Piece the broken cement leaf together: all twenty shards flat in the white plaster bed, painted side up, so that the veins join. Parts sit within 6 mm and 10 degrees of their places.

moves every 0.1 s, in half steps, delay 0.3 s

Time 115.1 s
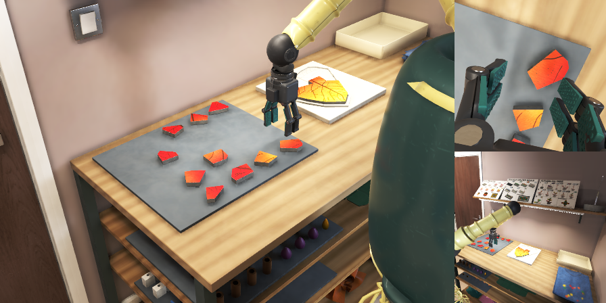C534 R533689566501600499571499430070e627563603

R475528460499468503500e453520496
R488528481501484502500e473518502
R496518495e489512504
Re499504503
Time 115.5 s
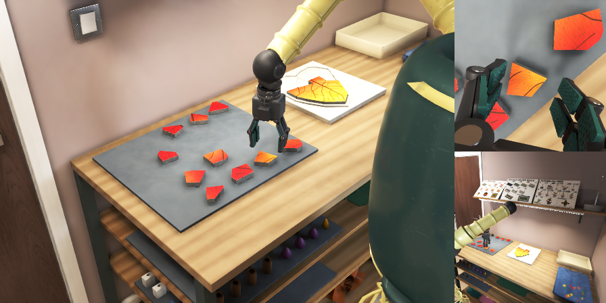C534 R524693550501600499592499461070e609566600

hold
hold
hold
hold
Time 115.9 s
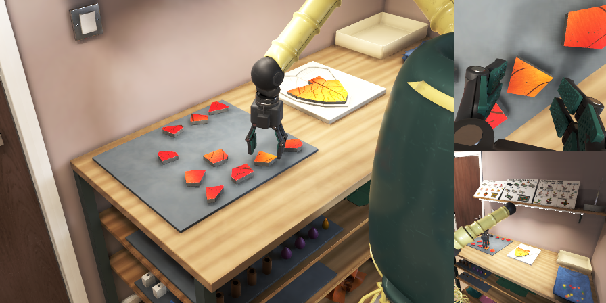C534 R523697548500600500595500468070e605568600

hold
R502500499
hold
R500500500
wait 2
R500512500
R500526500
R500528500
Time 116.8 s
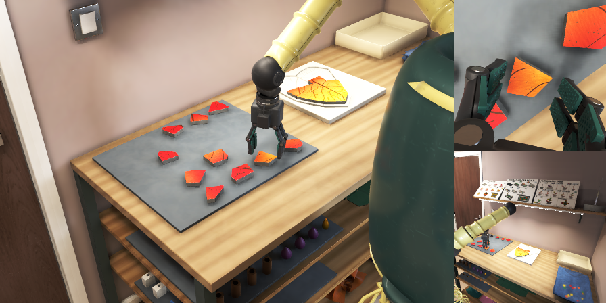C534 R523697548500600500595500468070e605568600

R500522500
hold
R500502500
R500500500
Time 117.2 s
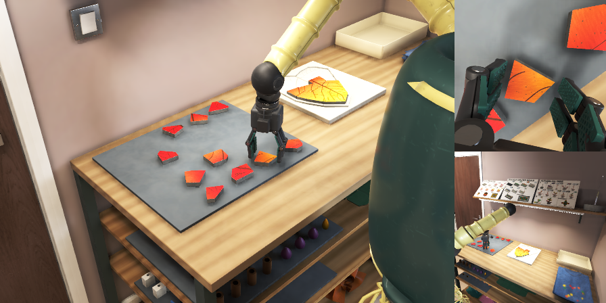C534 R523701548500600500595500468070e603570600

R500500500500500500479
hold
hold
hold
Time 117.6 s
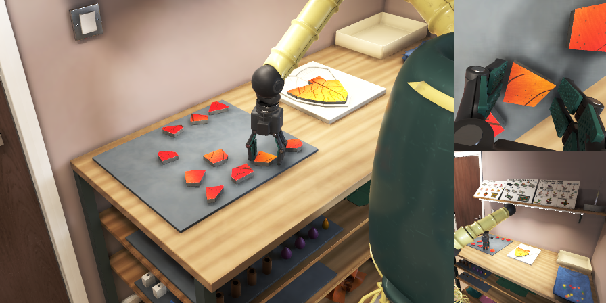C534 R523703548500600500595500468070e602571600

hold
hold
R499482498
R503464501
R512450519500502500500e548482506
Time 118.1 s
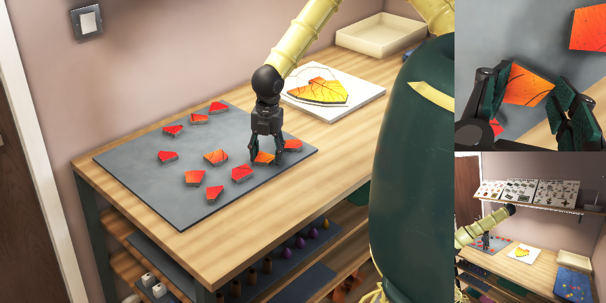C534 R523703548500600500595500468058e602571600

R524448543500506500500e572486516
R539458574498512501500e592490520
R553474597500518500500e603498523
R558488608499522498500e606510524
